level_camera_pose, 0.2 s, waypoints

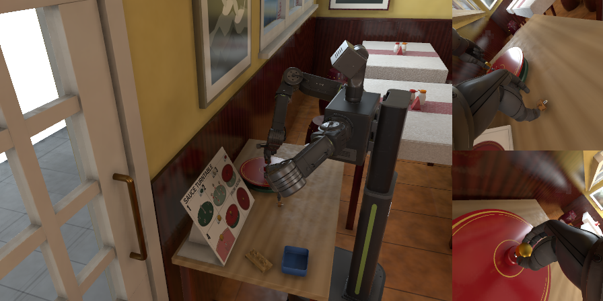R 180 884 1527, 0 100 0, -8 0 100, 25, tips 13 20 104, 20 58 105, 4 57 105, -8 35 47, -18 35 43. L 212 931 1297, 0 100 0, -28 0 -96, 24, tips 12 -14 105, 13 -65 105, 5 -37 62, -8 -34 56, -18 -33 50. Base. Camera 994, -1 47 88, 100 3 0
R545721632500600500492500600025t500500500i500500500m500500500r500500500l500500500 L553733574500600500472500404024t500500500i500500500m500500500r500500500l500500500 B500500500

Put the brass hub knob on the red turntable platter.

R545721632500600500492500600010t501516496i499492498m500494498r499500499 Ll500500499
